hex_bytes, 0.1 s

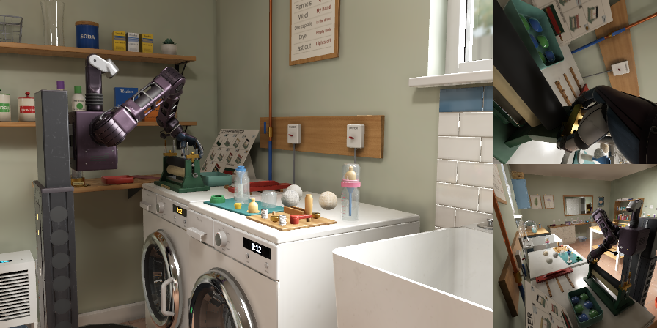R -239 154 1990, 21 91 -36, 86 1 51, 56, tips 13 5 105, 18 73 106, 3 75 105, -11 69 103, -23 72 92. Base. Camera 1157, 0 9 100, 100 0 0

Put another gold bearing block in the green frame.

8008008008008008007C27FD79980680482D8008018198037F48008007F4800800800800800
